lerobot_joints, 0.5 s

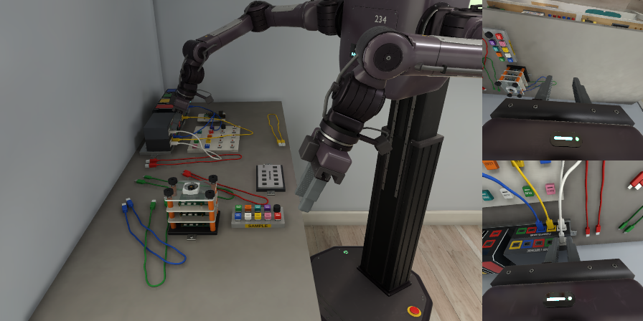R joints 81 72 -99 84 -55 -16 129, 551 -500 111, 34 -19 -92, 49 87 0, 15. L joints 93 66 -88 101 -73 -1 97, 556 293 249, 33 -17 -93, 47 88 1, 40. Torso joints 780. Base. Camera 922 760 640, -40 -79 -47, -88 47 -3
{"right_j1.pos": 81.4, "right_j2.pos": 71.7, "right_j3.pos": -98.8, "right_j4.pos": 83.7, "right_j5.pos": -54.8, "right_j6.pos": -16.1, "right_j7.pos": 129.0, "right_grip.pos": 13, "left_j1.pos": 93.0, "left_j2.pos": 65.6, "left_j3.pos": -87.6, "left_j4.pos": 100.5, "left_j5.pos": -72.6, "left_j6.pos": -1.0, "left_j7.pos": 96.9, "left_grip.pos": 37, "t1.pos": 780.3, "forward.pos": 0.0, "left.pos": 0.0, "turn_left.pos": 0.0}

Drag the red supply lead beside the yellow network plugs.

{"right_j1.pos": 84.5, "right_j2.pos": 75.0, "right_j3.pos": -96.1, "right_j4.pos": 94.7, "right_j5.pos": -59.5, "right_j6.pos": -7.3, "right_j7.pos": 104.0, "right_grip.pos": 16, "left_j1.pos": 92.9, "left_j2.pos": 65.5, "left_j3.pos": -87.6, "left_j4.pos": 100.3, "left_j5.pos": -72.6, "left_j6.pos": -1.0, "left_j7.pos": 96.8, "left_grip.pos": 37, "t1.pos": 780.3, "forward.pos": 0.1, "left.pos": -0.1, "turn_left.pos": 0.0}
